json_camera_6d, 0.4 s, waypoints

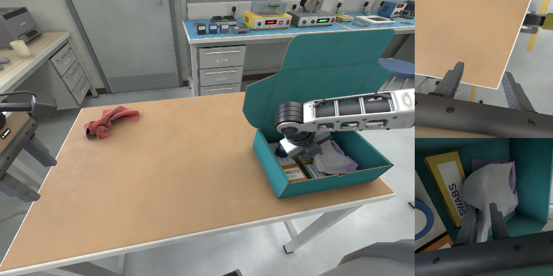R 324 47 535, 65 44 62, 74 -56 -38, 20. L -306 71 320, 0 69 72, 18 71 -68, 63. Base. Head -17 46. Camera 464, 0 -70 -72
{"right": {"position": [0.324, 0.047, 0.535], "rotation": [-0.180, -0.704, 0.686, 0.740, -0.557, -0.377], "gripper": 0.020}, "left": {"position": [-0.306, 0.071, 0.320], "rotation": [0.983, -0.131, 0.128, 0.184, 0.707, -0.683], "gripper": 0.063}, "base": [0.000, 0.000, 0.000], "head": [-0.300, 0.801]}

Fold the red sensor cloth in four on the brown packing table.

{"right": {"position": [0.318, 0.044, 0.529], "rotation": [-0.180, -0.704, 0.687, 0.740, -0.557, -0.377], "gripper": 0.020}, "left": {"position": [-0.306, 0.071, 0.320], "rotation": [0.983, -0.131, 0.128, 0.184, 0.707, -0.683], "gripper": 0.063}, "base": [0.000, 0.000, 0.000], "head": [-0.299, 0.801]}
